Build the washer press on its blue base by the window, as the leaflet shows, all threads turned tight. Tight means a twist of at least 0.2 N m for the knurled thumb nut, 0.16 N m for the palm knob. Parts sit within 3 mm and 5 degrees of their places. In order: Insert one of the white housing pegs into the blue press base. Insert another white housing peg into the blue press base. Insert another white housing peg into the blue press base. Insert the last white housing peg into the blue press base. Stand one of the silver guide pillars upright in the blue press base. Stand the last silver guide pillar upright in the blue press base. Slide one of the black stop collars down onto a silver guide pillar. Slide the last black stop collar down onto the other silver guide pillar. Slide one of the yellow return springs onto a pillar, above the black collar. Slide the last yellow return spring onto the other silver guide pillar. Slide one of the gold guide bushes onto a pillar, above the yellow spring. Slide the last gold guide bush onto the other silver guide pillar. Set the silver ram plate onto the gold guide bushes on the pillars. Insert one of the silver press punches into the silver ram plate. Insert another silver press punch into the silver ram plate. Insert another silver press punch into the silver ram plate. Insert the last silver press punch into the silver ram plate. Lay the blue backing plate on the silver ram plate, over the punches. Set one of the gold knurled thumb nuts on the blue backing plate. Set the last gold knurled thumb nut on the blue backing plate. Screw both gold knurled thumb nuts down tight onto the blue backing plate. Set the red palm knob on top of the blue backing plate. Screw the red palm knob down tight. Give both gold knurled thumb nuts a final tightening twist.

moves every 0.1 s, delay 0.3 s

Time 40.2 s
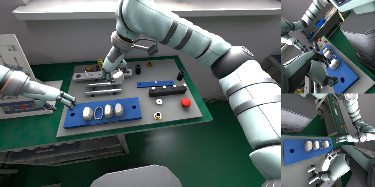C554 R479573319498596527428518433040t513509605i520562605m505562605e562548312 L437585295500600500401500483042t513488605i520433606m505434606e370556238 E491541

R481530474500463500500
R488530483500477500500
R494525491500489501500
R499516496 L502498499
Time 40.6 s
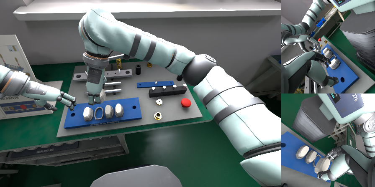C554 R466581304481596519490517402040t513509605i520562605m505562605e542555310 L437585295500600500401500483042t513488605i520433606m505434606e370556238 E491541

R501507498
hold
R501499499
hold
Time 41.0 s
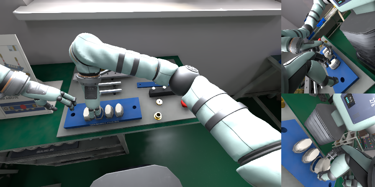C554 R462593299477596513513516402040t513509605i520562605m505562605e536562307 L438585295500600500401500483042t513488605i520433606m505434606e370556238 E491541

hold
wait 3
R501499498501501498500
R501500497501502497500
R501501497501503497500
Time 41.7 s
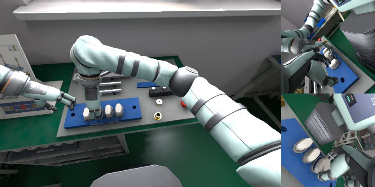C554 R462594299477596514512517402040t513509605i520562605m505562605e536562307 L438585295500600500401500483042t513488605i520433606m505434606e370556238 E491541

R501503497501503497500
R501504498
R501505499
R501506499
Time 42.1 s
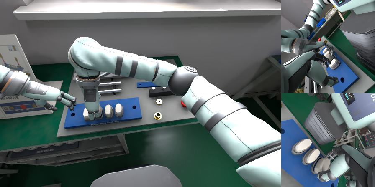C554 R462595298481597516509518402040t513509605i520562605m505562605e535562307 L438585295500600500401500483042t513488605i520433606m505434606e370556238 E491541

R501506499
R501504499
hold
Rm500494499
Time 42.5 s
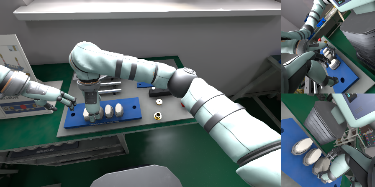C554 R462598298482597516509518402040t513509605i520562605m505562605e535563307 L438585295500600500401500483042t513488605i520433606m505434606e370556238 E491541

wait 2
Rt501507499i500496499m500497499
R501498499t500499500i500499500m500500499
R501497499i500501500m500501500
R501496500t500499500i500502500m500502500
R501491500t500499500i500503500m500502500
R501487499t500498500i500503500m500503500
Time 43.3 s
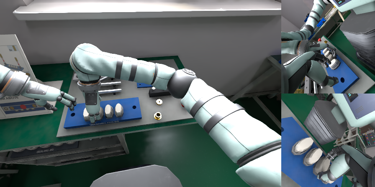C554 R462598298482597516509518402042t513508604i520562605m505563605e535564306 L438585295500600500401500483042t513488605i520433606m505434606e370556238 E491541

R502485499t500493500i500511500m500510500
R502485499t500495500m500510500
R501490499t500498500
Rt500501500
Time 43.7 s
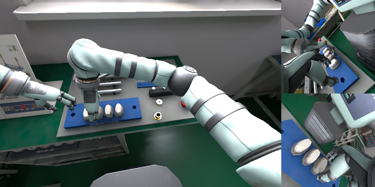C554 R462595298482597516509518402047t513506604i520566606m505566605e535562307 L438585295500600500401500483042t513488605i520433606m505434606e370556238 E491541

hold
hold
R501495499 L501495499
R501488498501500500500e500483497 L501488498e501488500
R502479498e501470494 L501479498501500501500e502476497
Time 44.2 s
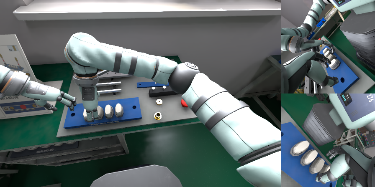C554 R462592298482597516509518402059t513503605i520575605m505575605e535559307 L438585295500600500401500483042t513488605i520433606m505434606e370556238 E491541

R502473497e501466491 L502473497e503471497
R502473498e499469491 L502473497e503472499
R501477500e499474491 L501476500e504476499
R501481501e498477491 L500481501e504480499
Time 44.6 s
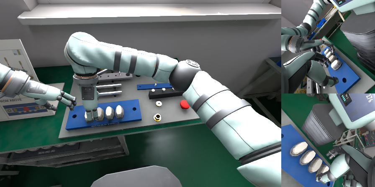C553 R462591300482597517509519402059t512503605i520575605m505575605e535556308 L437584297500600501401500483042t513488605i520433606m505434606e370555239 E491541

R501483501e498479491 L500482501e504481499
R501486500e498483491 L501486500499500500500e504483499
Re498491493 Le503490500
R501499499
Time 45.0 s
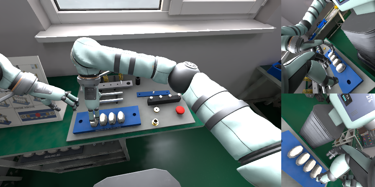C550 R461592307482597517509518402059t512503605i520575605m505575605e534555312 L436586303499600501401499483042t513488605i520433606m505434606e370555245 E491541

L501500500
hold
hold
R502497498500500500500
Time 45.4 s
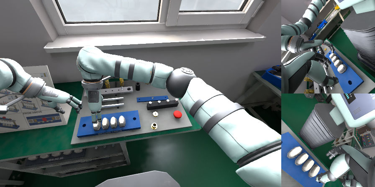C548 R460597311482597516509518402059t512503605i520575605m505575605e533557313 L435590307500600500401499483042t513488605i520433606m505434606e371557248 E491541

L502497498e502511502
Le505524504
Le508531505
Le511533506
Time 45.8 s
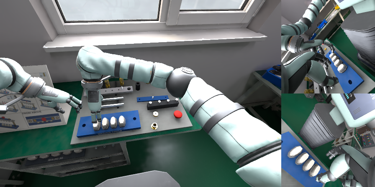C548 R460596310483597516509518402059t512503605i520575605m505575605e533557312 L435590307500600500401499483042t513488605i520433606m505434606e371557247 E491541

L501498499500500500500e510528506
Le506515504
hold
L501498499
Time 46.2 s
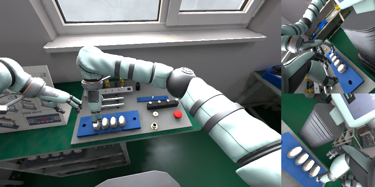C548 R460597311483597516509518402059t512503605i520575605m505575605e533557312 L435590307500600500401500483042t513488605i520433606m505434606e374569249 E491541

hold
Rm501499500
Rt500506500i500495500m501494500 L501497501500498500500
Rt500512500i500489500m500489500 L501495504500493500500
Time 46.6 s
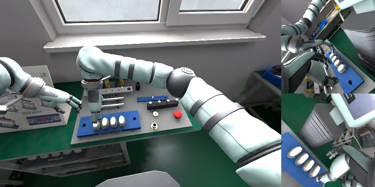C548 R460596310483597516509518402059t512503605i520575605m505575605e533557312 L435590307500600500401500483042t513488605i520433606m505434606e375573250 E491541

R501497500500504500500t500507500i500493500m500493500 L499489512500482500500
R501496502499510500500t500504500i500499500m500498500 L497482521500469500500
R500495507498521499500i500498500m500498500 L497481529501460500500
R500495514498534498500t500503500i500496500m500497500 L496484533501456500500e501488510
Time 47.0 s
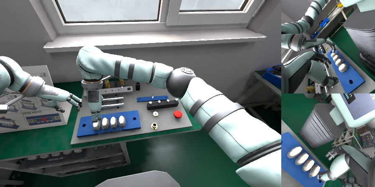C548 R460596310483597516508518402044t513511605i520568606m505567605e533557312 L435589309500600499403500475042t513488605i520433606m505434606e375572250 E491541

R499497518497543498500i500498500m500498500 L497490529501463500500e504493512
R499501520496546498500t501509499i500496499m500496499 L499498522501475500500
R499504520496547499500t500501500i500498500m500499500 L499501512501487500500
R499505519496547500500t500505499i500496499m500497499 L500500504501495500500
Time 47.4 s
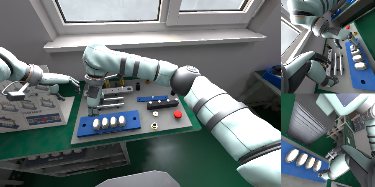C548 R460595315492598519469516406039t513513605i520565606m505564605e536556314 L433582322500600499434499425042t513488605i520433606m505434606e374566252 E491541

R499506518496547501500t500498500i500501500m500501500 L501499500
R499509518496547502500t500498500i500501500
R500510518497547502500
R501511517497547503500
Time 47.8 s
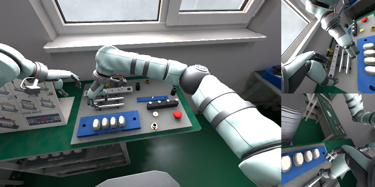C548 R459598324506599512415512449031t513518604i520561605m505562604e544557315 L432583327500600500448500414042t513488605i520433606m505434606e375565255 E491541

R501512516497547504500
R501513514498548504500
R501515512499547504500
R500516511500547504500
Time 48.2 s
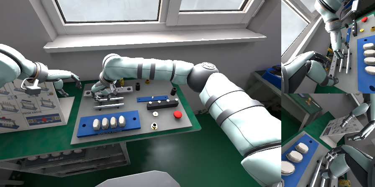C548 R458603332508600500402508518034t513516604i520563605m505563605e550555316 L432583327500600500448500415042t513488605i520433606m505434606e375565255 E491541

R501517510501547504500
R501518507502546504500
R501518505502538504500 L501498499
R501516502502525502500
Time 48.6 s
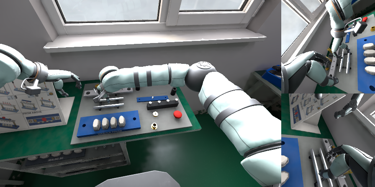C548 R458611338500600495438504579035t513516604i520563605m505563605e548554316 L432583327500600500448500415042t513488605i520433606m505434606e375566255 E491541

R502511500501512500500
R502505499501504500500
hold
hold
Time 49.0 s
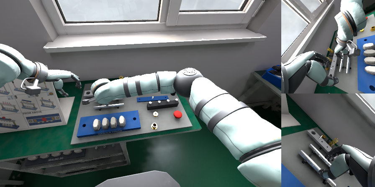C548 R458619340493600498482501598035t513516604i520563605m505563605e539559314 L432583327500600500448500415042t513488605i520433606m505434606e376565255 E491541

hold
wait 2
R501501499t500503500i500497500m500498500 Lt500497500i500503500m500503500
R501505499t500505500i500496500m500496500 Lt500494499i500503499m500503499
R500511499i500496500 Lt500497500
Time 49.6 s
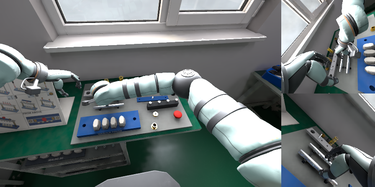C548 R458620340493600499484500599035t513516604i520563605m505563605e538560314 L432583327500600500448500415042t513488605i520433606m505434606e376565255 E491541

R500515499t500504500i500496500m500496500 Li500501500
R501516498t500503500i500496500m500496500
R502513499t500503500i500496500m500496500
R501507499t500503500i500496500m500496500
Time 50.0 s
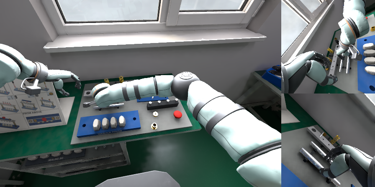C548 R458624340493600499484500599026t513520604i520559605m505559605e538562313 L432583327500600500448500415035t513484604i520437605m505437605e375565255 E491541

Rt500504500i500496500m500496500
Ri500496500m500496500
Rt500504500i500495500m500496500
Rt500499500i500495500m500496500
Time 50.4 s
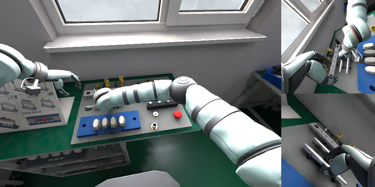C548 R458629340493600499484500599018t513524604i520554605m505554605e537565312 L432583327500600500448500415035t513484605i520437606m505437605e376565255 E491541

Rt500501500i500499500m500501500
Rt500508498i499498499m500498499
Rt501516495i499495497m500495497
Rt502518494i498493497m499493497
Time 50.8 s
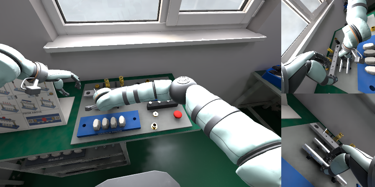C548 R458629340493600499484500599014t513524605i520550606m505551605e537565312 L432583327500600500448500415035t513484605i520437606m505437605e376565255 E491541

R501495499i498492497
R501485499500499499500i498491497m499493497
R502475499501497496500
R504463496503491486500i499491497m500493497
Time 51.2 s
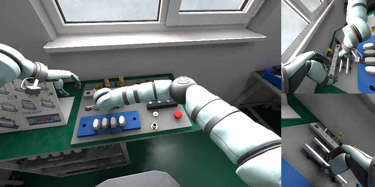C548 R458629340493600499484500599011t513527604i520551605m505551605e537565312 L432583327500600500448500415035t513484605i520437606m505437605e376565255 E491541

R508454493506485476500t501516494e486461501
R518452488510480469500e489456501
R530454483515477465500e496455500
R542464478519476465500 L504500501500498501500
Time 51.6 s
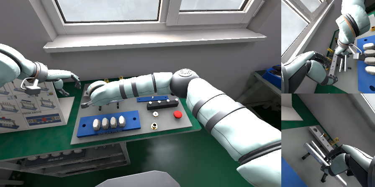C548 R459617339508600503474500597011t513527604i519551605m505550604e536559313 L432583327500600500448500415035t513484605i520437606m505437605e375565255 E491541

R550475475522476466500 L508502505500496501500
R554491474524477468500 L517511514501490501500
R553503476525479472500 L524521523501483502500
R542513481520484480500 L530531529501478502500
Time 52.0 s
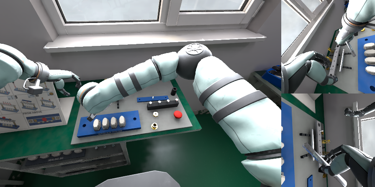C548 R475600333548580537442498581011t513527604i520551605m505551605e536539314 L433584328500600500450500413035t513484605i520437606m505437605e376565256 E491541

R529518486513490487500 L533538532501474502500e537525535
R516516492507495493500 L532542531501473503500e543527533
R507510496 L530542528502475503500
R503504497 L525539521502479503500
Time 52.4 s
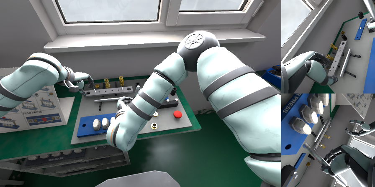C548 R495602325554543572420499561011t513527604i520551605m505551605e535532312 L443595339497600500475499403035t513484605i520437606m505437605e384570266 E491541

L518534514501484502500
L510524507501491501500
L505514502
L502505500501499500500
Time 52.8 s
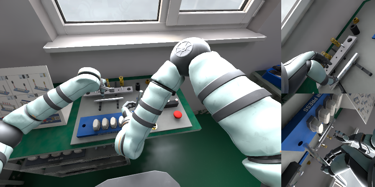C548 R497606324554538575419500558011t513527604i520551605m505551605e531535311 L454614350493600499510499400035t513484605i520437606m505437605e402581278 E491541

R500499499
hold
hold
hold
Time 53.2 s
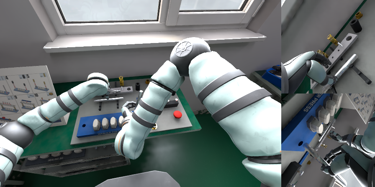C548 R497606324554538575419500559011t513527604i520551605m505551605e531535312 L456619352493600499516500401035t513484605i520437606m505437605e407584279 E491541

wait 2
Re514514507
R500498498e530536513
Re539552512
Rt500515495e540559506
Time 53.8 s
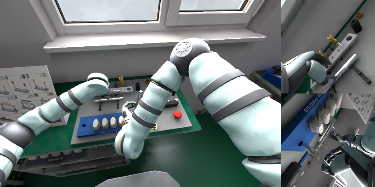C548 R497606324554538575419500558011t513527604i520551605m505551605e531535312 L456619352493600499516500401035t513484605i520437606m505437605e407584279 E491541

Re537560498
Re531558491
Re524550487
Re517542486
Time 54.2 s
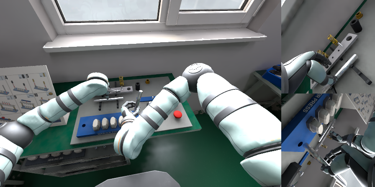C548 R497606324554538575419500559011t513527604i520551605m505551605e546555315 L456619352493600499516500401035t513484605i520437606m505437605e407584279 E491541

Re512535485
Re510531484
Re508529483
Re506528482
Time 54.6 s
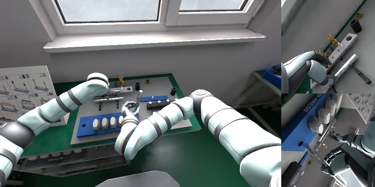C548 R497606324555538575419500559011t513527604i520551605m505551605e557579310 L456619352493600499516500401035t513484605i520437606m505437605e407584279 E491541

Re505527481
Re503526479
Re502526477
Re501526474
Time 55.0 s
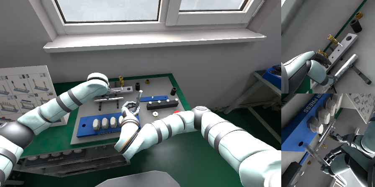C548 R497606324554538575419500559011t513527604i520551605m505551605e561594302 L456619352493600499516500401035t513484605i520437606m505437605e407584279 E491541

Re499525472
Re497524470
Re496520473
R501499498500499499500
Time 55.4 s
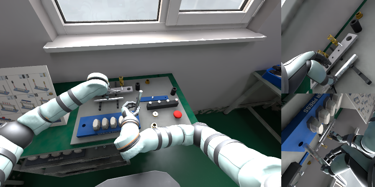C548 R497606324554538575419500559011t513527604i520550605m505551605e561606291 L456619352493600499516500401035t513484605i520437606m505437605e407584279 E491541

R501500498500499498500
R500502499500500498500
R501503500500500498500
R501503500
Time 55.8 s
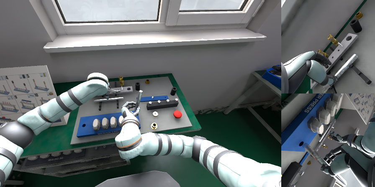C548 R497606324554538575419501558011t513527604i520550605m505551605e560614280 L456619352493600499516500401035t513484605i520437606m505437605e407584280 E491541

R501502500501500500500
R501500499502500499500
R500500497504500497500
R497500493509500494500
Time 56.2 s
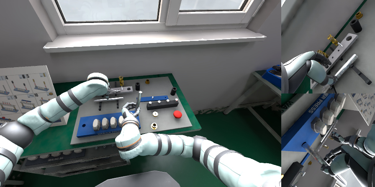C548 R497608324555537575419502558011t513527604i520550605m505551605e561614280 L456619352493600499516500401035t513484605i520437606m505437605e407584279 E491541

R494500490512500491500
R493501489512499491500
R494502490511500492500
R496504493508500494500
